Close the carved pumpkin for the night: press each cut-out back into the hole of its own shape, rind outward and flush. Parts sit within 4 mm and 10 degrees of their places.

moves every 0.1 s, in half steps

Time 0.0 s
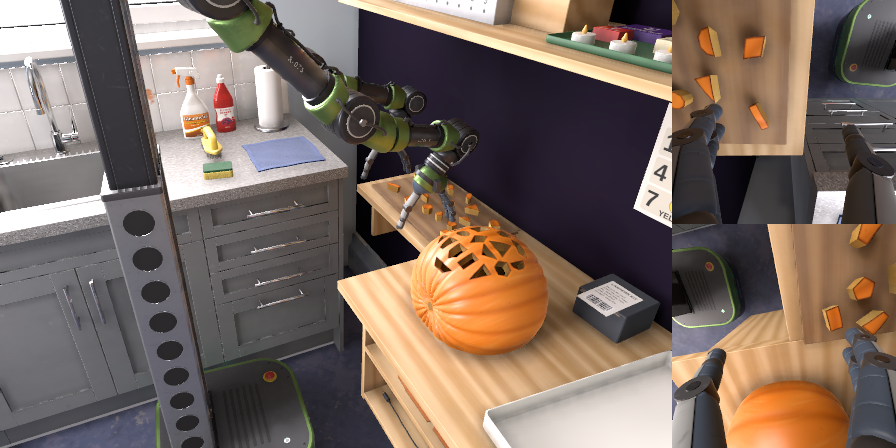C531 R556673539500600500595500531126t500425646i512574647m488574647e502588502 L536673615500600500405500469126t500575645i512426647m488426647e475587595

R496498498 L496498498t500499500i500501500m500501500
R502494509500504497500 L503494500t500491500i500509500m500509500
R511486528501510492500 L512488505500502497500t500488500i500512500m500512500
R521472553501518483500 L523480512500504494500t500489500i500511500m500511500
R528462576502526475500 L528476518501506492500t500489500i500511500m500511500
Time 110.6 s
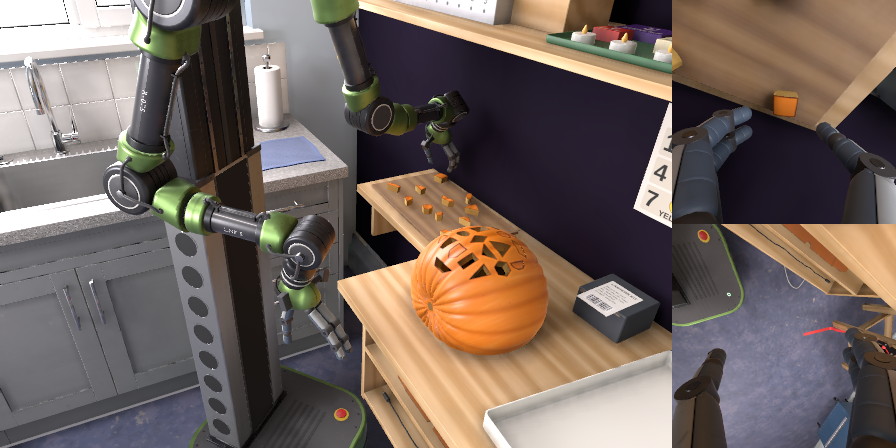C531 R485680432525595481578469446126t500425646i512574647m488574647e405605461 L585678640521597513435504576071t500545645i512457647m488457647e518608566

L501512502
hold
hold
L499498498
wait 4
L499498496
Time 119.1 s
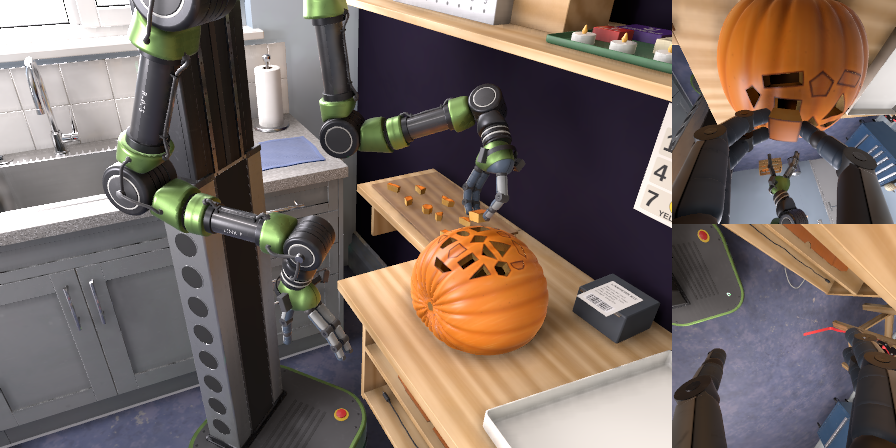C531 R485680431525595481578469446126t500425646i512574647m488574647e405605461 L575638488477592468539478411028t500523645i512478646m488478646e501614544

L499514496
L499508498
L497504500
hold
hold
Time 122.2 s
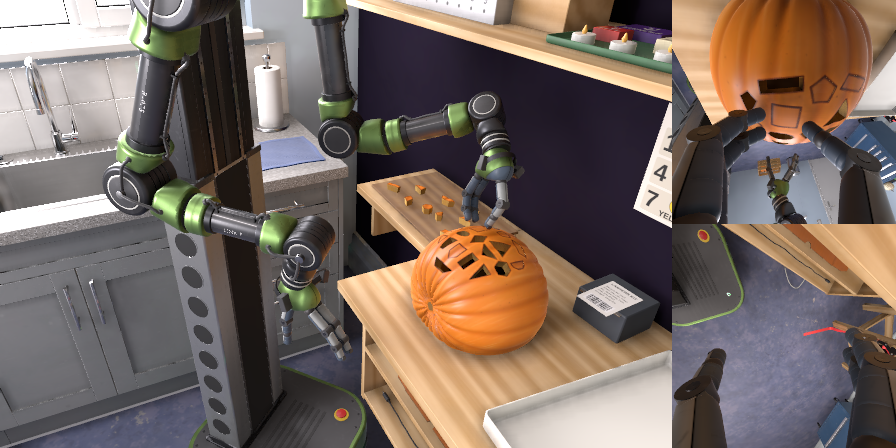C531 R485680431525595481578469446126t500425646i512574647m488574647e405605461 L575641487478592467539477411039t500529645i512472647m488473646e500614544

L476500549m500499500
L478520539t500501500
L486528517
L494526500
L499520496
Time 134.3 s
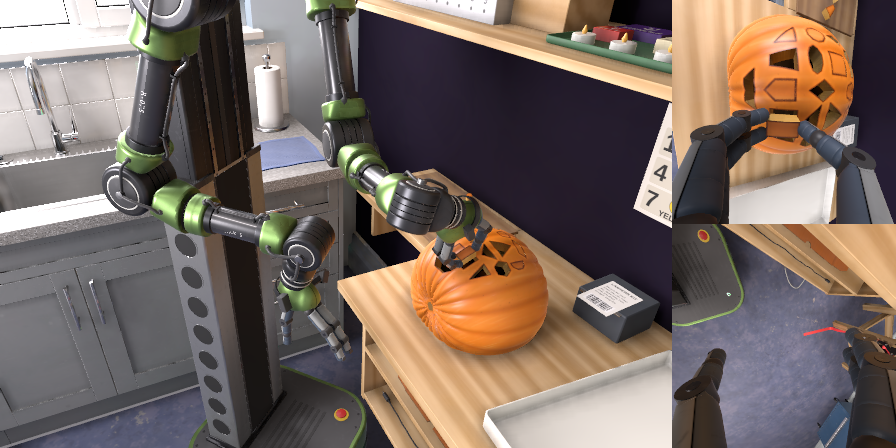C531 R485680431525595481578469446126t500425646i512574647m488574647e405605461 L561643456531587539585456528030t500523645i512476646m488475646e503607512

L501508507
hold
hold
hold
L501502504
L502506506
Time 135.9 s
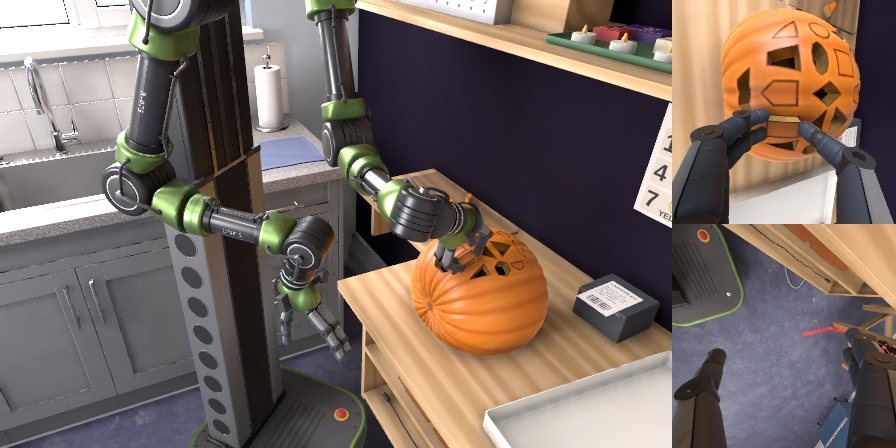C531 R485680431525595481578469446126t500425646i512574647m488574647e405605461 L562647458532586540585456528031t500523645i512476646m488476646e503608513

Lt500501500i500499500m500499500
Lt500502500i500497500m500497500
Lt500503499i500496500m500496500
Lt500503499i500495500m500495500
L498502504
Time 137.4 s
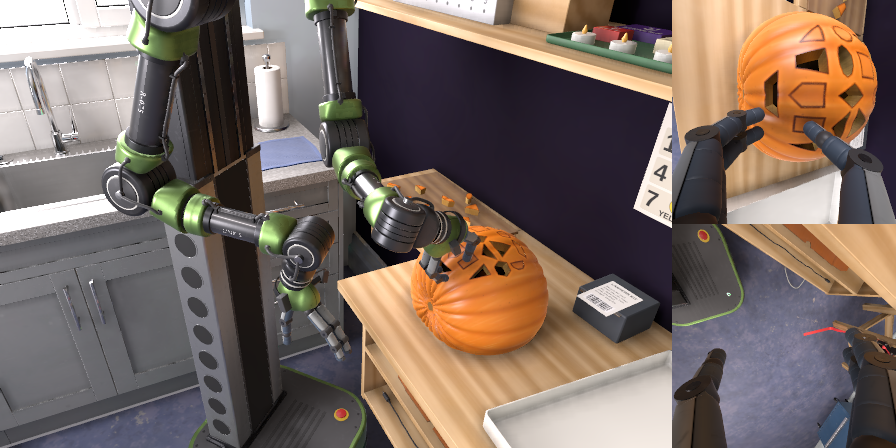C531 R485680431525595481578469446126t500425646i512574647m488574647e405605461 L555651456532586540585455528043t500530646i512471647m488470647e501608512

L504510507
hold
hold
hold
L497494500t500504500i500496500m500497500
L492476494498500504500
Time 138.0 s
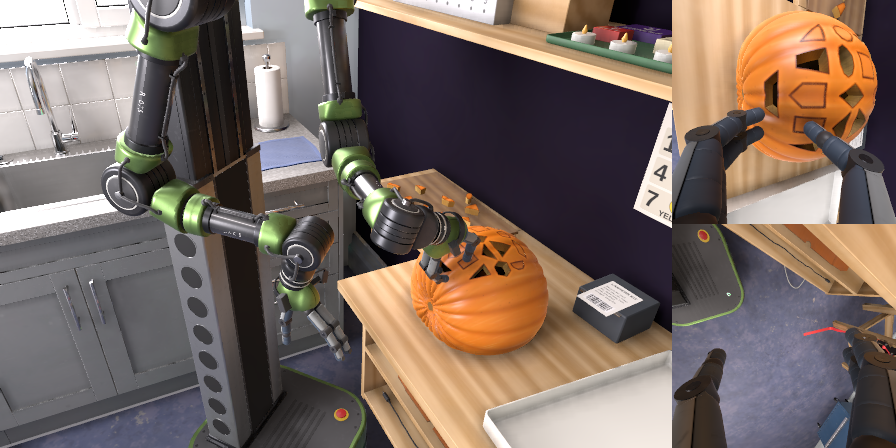C531 R485680431525595481578469446126t500425646i512574647m488574647e405605461 L555651456533586540585455528044t500531645i512470647m488470647e501608512

L483452483495502507500t500505500m500497500
L475436480491504508500t500502500
L479440497491504511500t500500501
L488452523493504514500t500499500
L496470545503502510500
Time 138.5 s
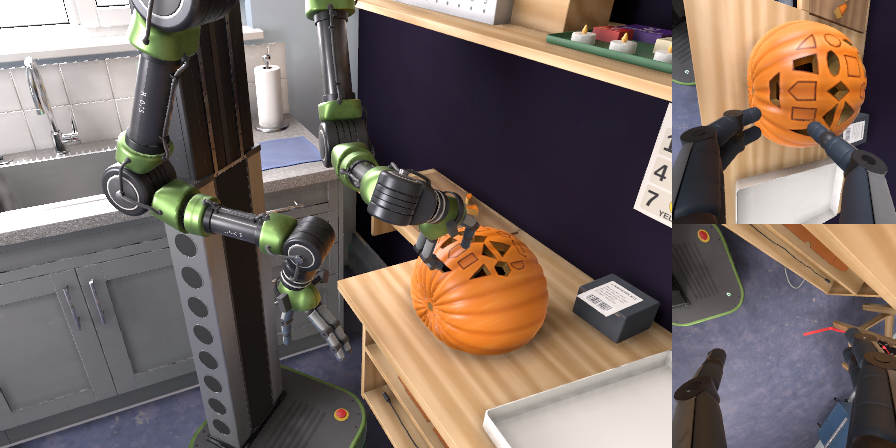C531 R485680431525595481578469446126t500425646i512574647m488574647e405605461 L552640454528590535588462528050t500535646i512467647m488467647e500608513

L499482548514498504500
L499492535516496500500
L500496518
hold
hold
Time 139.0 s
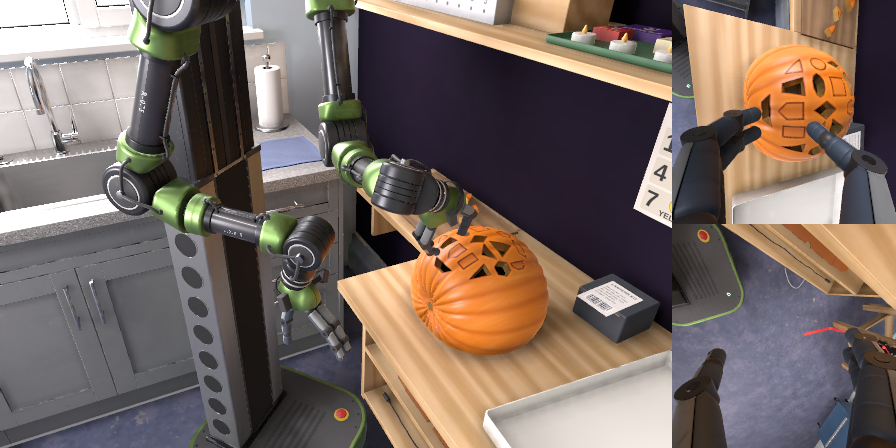C531 R485680431525595481578469446126t500425646i512574647m488574647e405605461 L552638460526587541588462526050t500534645i512467647m488467647e500609515

hold
hold
B499492496
B498480491
B496466485
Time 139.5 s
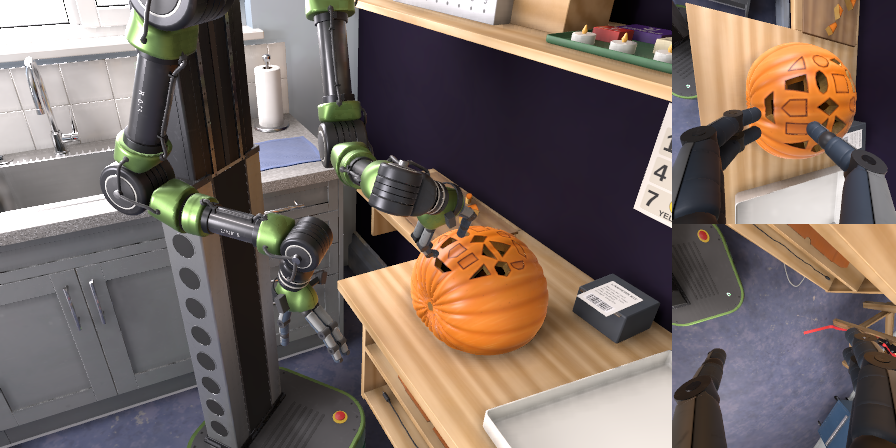C531 R483680429524595480577469445126t500425646i512574647m488574647e403605458 L550638457526588541589462526050t500534645i512467647m488467647e498609511

B495456480
B493449476
B493448476
B494451477
B495459481
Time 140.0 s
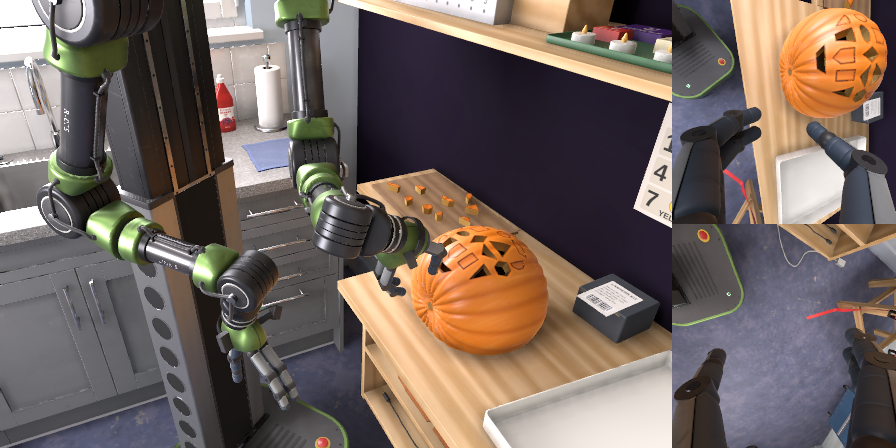C531 R460681403523595479572469438126t500425646i512574647m488574647e384605441 L529637425530587539590461518050t500534645i512467647m488467647e484609486

B496471486
B498485493
hold
hold
hold
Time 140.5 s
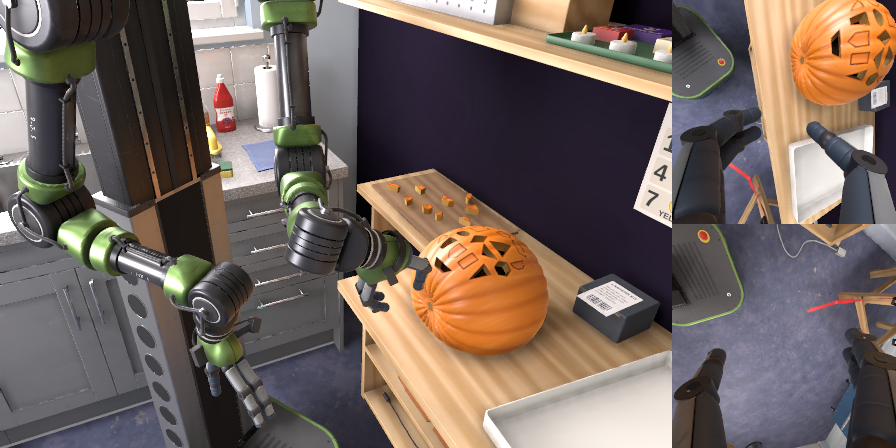C531 R454680397522595478571469437126t500425646i512574647m488574647e378605435 L524638418530587538591462516050t500534645i512467647m488467647e479609479

hold
hold
hold
hold
hold
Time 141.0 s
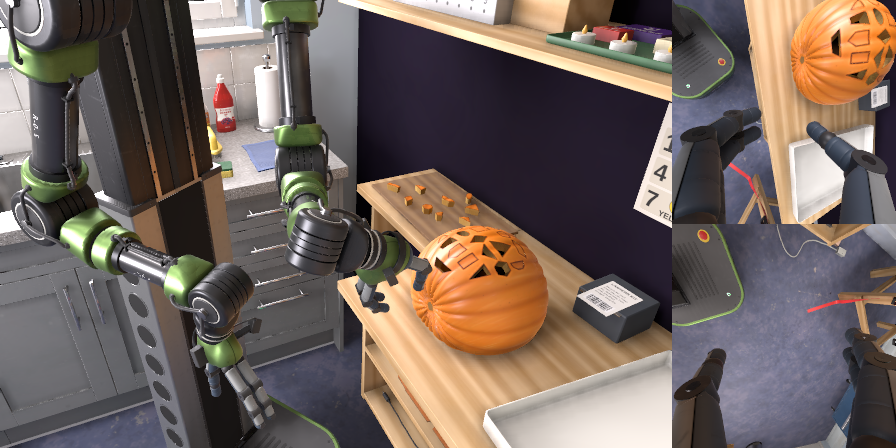C531 R453680397522595478571469436126t500425646i512574647m488574647e378605436 L523638417531587538591461515050t500534645i512467647m488467647e479609478

hold
L522502510496494498500
L544506515489488496500
L575512523482480494500
L597516531478476493500
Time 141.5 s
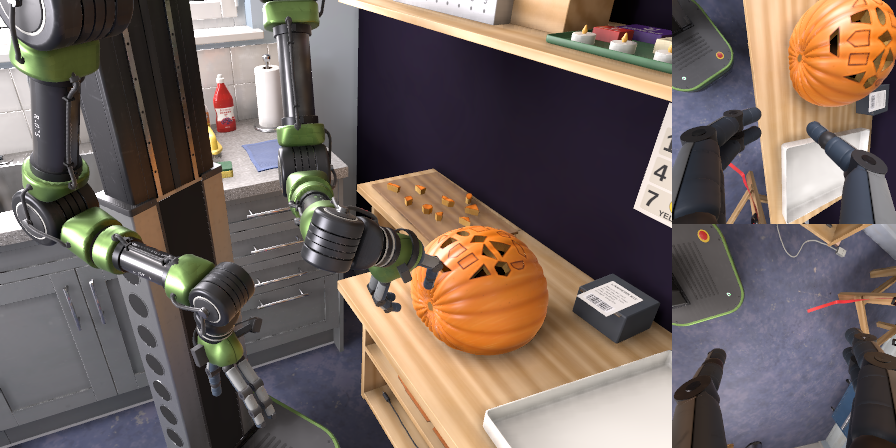C531 R454680397522595478571469437126t500425646i512574647m488574647e378605436 L530639420530589535589461523050t500534645i512467647m488467647e481609480

L618516544472468489500
L636516555467462486500
L644512564463454484500
L646508567462450483500
L645500569462446483500
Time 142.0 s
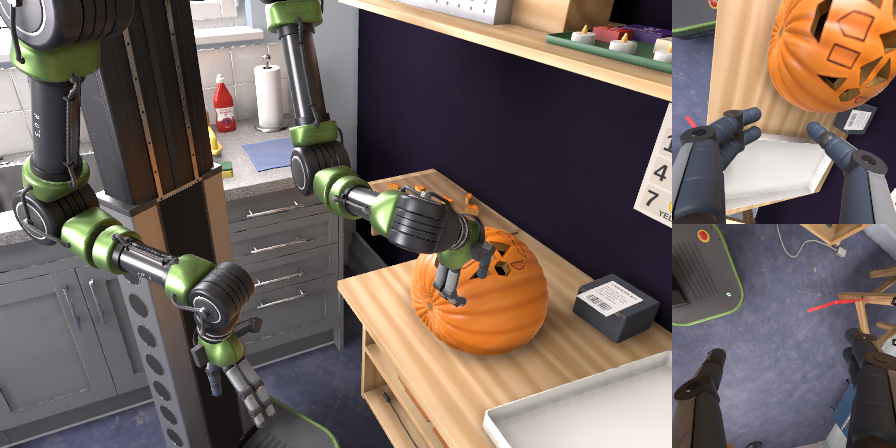C531 R454680397522595478571469437126t500425646i512574647m488574647e378605436 L559642430529593522573463558050t500534645i512467647m488467647e489609483

L642496571462442483500
L640492575459438482500
L637490581459434482500
L632490590460428484500
L624492599461424486500
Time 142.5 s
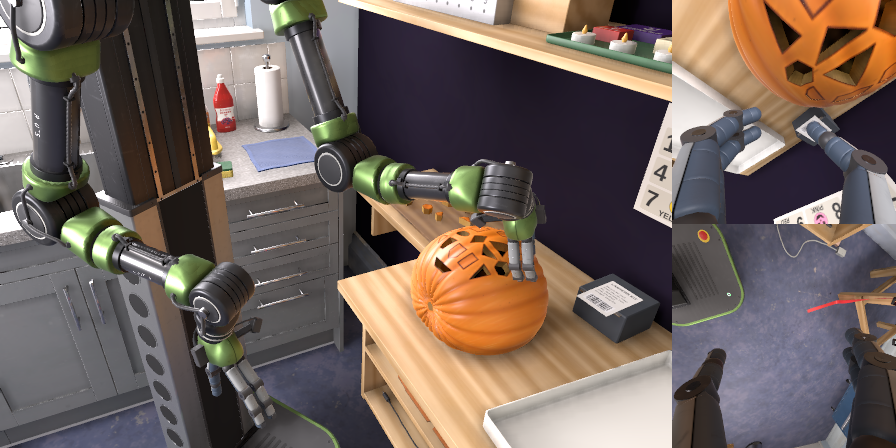C531 R454680397522595478571469437126t500425646i512574647m488574647e378605436 L590641447534594508532481593050t500534645i512467647m488467647e503606484

L611502613463420487500
L599512623464418489500
L579528633467420492500
L563538638469422492500
L545550643471424493500
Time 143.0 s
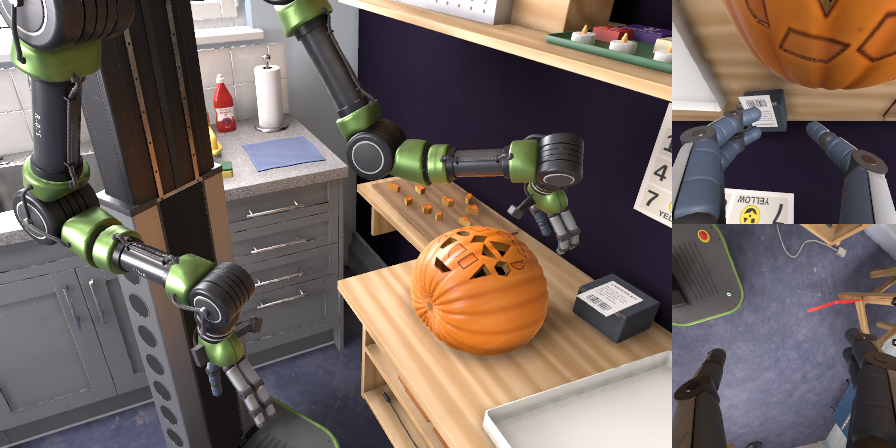C531 R454680397522595478571469437126t500425646i512574647m488574647e378605436 L612646474537593505471507595050t500534645i512467647m488467647e518602490

L535556643471426491500
L522562644471430491500
L514564646472430489500
L507560647472430489500
L502556648471428488500
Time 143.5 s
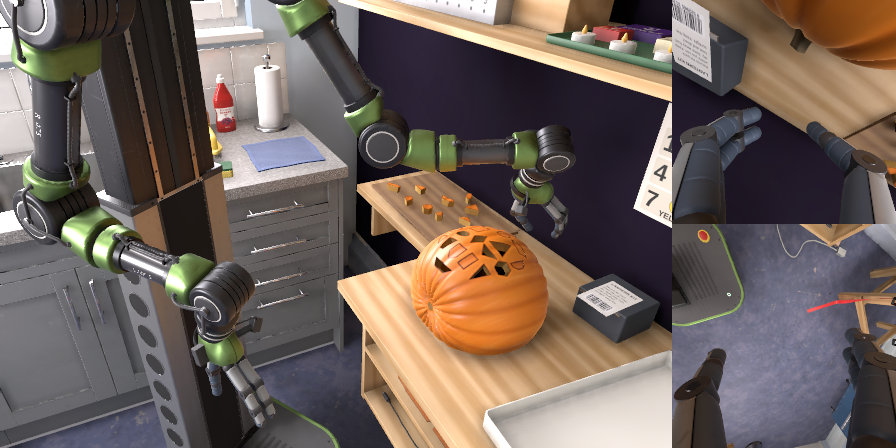C531 R454680397522595478571469437126t500425646i512574647m488574647e378605436 L618659506541591506427529562050t500534645i512467647m488467647e522601504

L494550650470426489500
L485544649471424491500
L472538650473422496500
L457532647473420502500
L438530640475420511500
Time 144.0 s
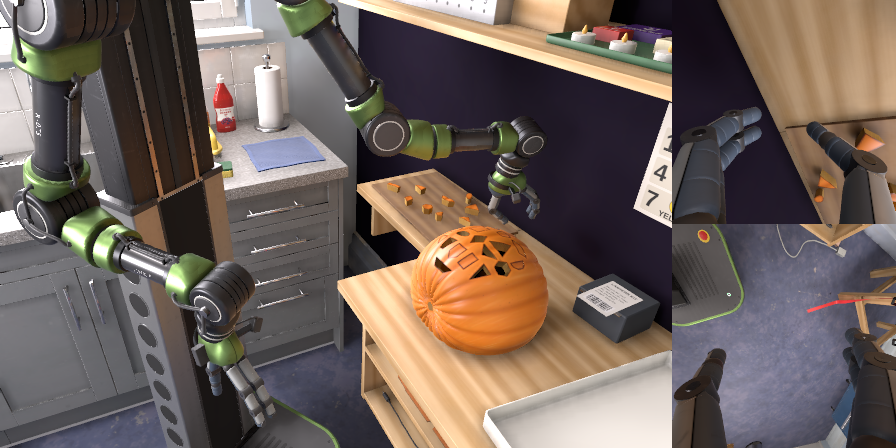C531 R454680397522595478571469437126t500425646i512574647m488574647e378605436 L614669539541591511409541504050t500534645i512467647m488467647e523601518

L421528630476422515500
L411522615478426521500
L408518599480432525500
L419518574483446523500
L436520552487460519500
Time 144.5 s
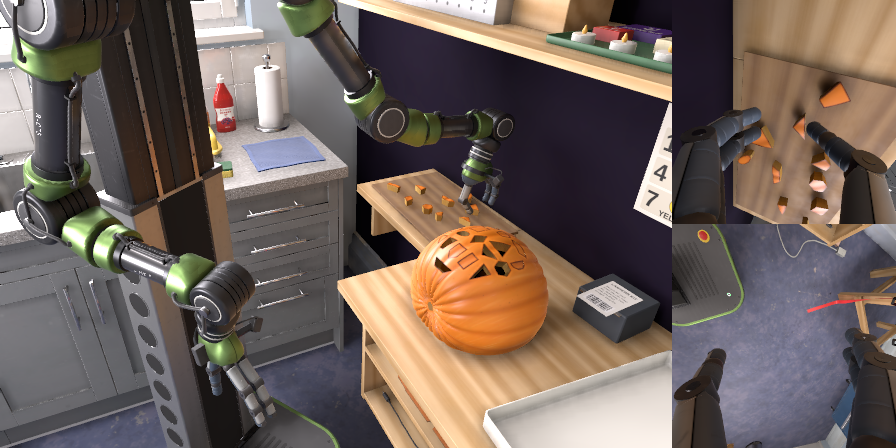C531 R454680397522595478571469437126t500425646i512574647m488574647e378605436 L596675564520597512417523449050t500534645i512467647m488467647e522599531

L462522530492476512500
L485520513
L495516504
L499510498
hold
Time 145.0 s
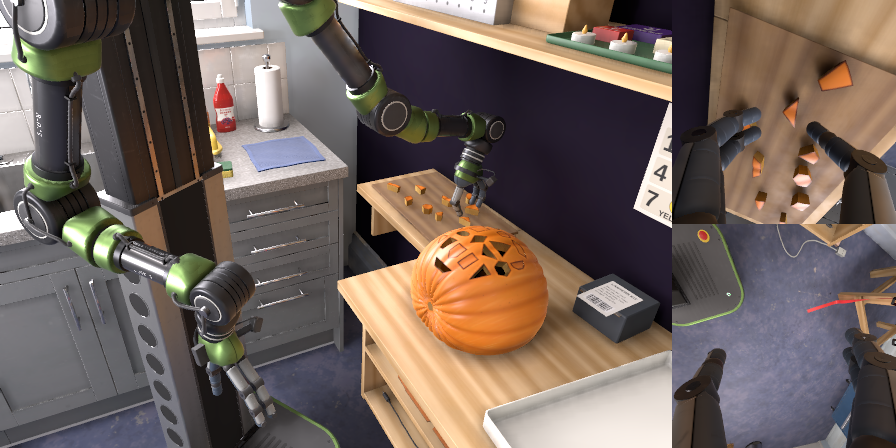C531 R454680397522595478571469437126t500425646i512574647m488574647e378605436 L591680568513599510422517440050t500534645i512467647m488467647e524597535

hold
hold
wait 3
L497496497
hold
hold
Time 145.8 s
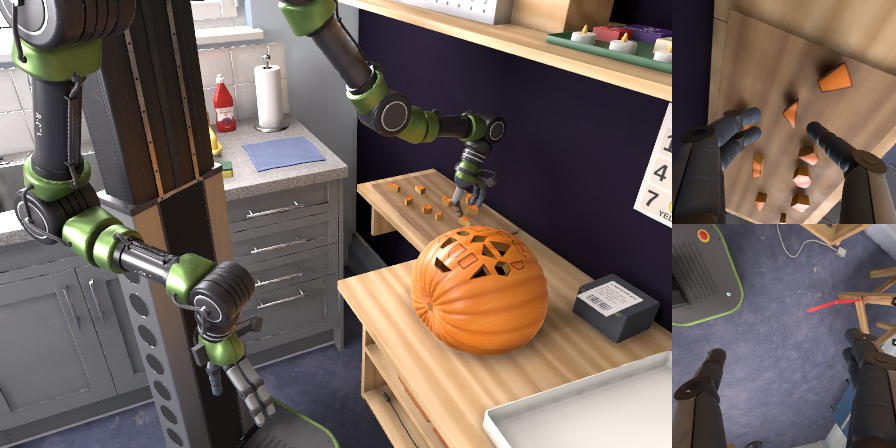C531 R454680397522595478571469437126t500425646i512574647m488574647e378605436 L591680567513599510422517440050t500534645i512467647m488467647e524597535

hold
L494510492t500496500i500504500m500504500
L491524489500502497500t500495500i500505500m500505500
L491534489t500495500i500505500m500505500
L495536494t500495500i500505500m500505500
L497530497500500500500t500495500i500505500m500505500
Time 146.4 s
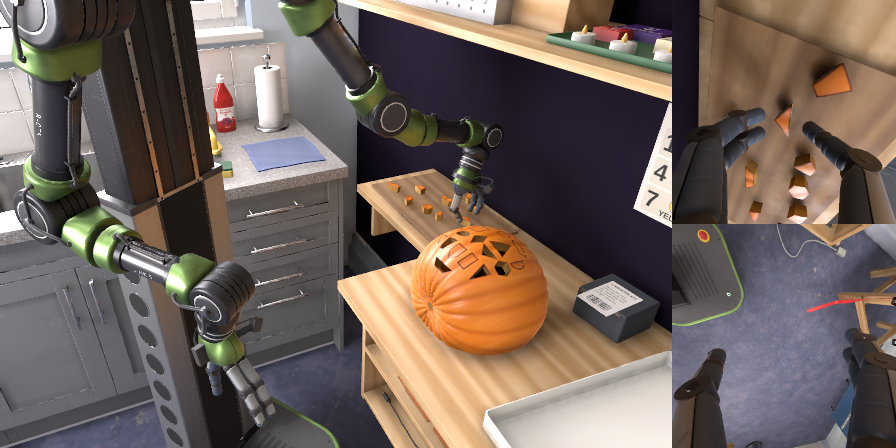C531 R454680397522595478571469437126t500425646i512574647m488574647e378605436 L591685566514598510421518441039t500529646i512472647m488473647e524597534

L497522500t500495500i500505500m500505500
L497512500t500495500i500505500m500505500
L497506500t500495500i500505500m500505500
Lt500495500i500505500m500505500
Lt500495500i500505500m500505500
